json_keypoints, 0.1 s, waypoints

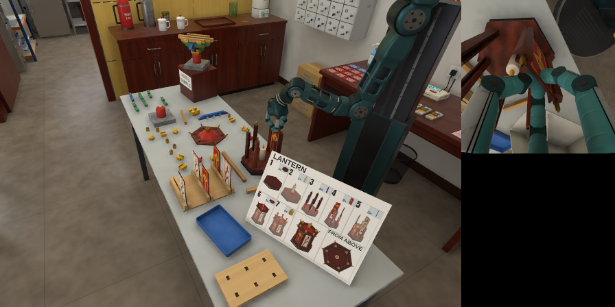R 283 -308 184, -4 1 -100, -24 97 2, 0, tips 0 -7 150, 10 6 152, -5 3 151. Base. Camera 1173 331 896, -54 -57 -62, -74 68 2
{"arm": {"points": [287.9, -309.5, 303.4, 285.3, -317.5, 183.3, 280.6, -298.1, 183.8], "thumb": [0.0, -6.8, 150.2], "index": [10.0, 5.8, 152.1], "middle": [-5.3, 3.0, 151.1]}, "base": [0.0, 0.0, 0.000]}

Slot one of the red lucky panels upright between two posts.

{"arm": {"points": [287.8, -309.0, 295.0, 287.3, -324.8, 174.7, 278.9, -290.4, 175.5], "thumb": [0.0, 9.4, 140.1], "index": [-16.3, -8.8, 132.7], "middle": [18.0, -10.5, 132.0]}, "base": [0.1, 0.0, 0.000]}
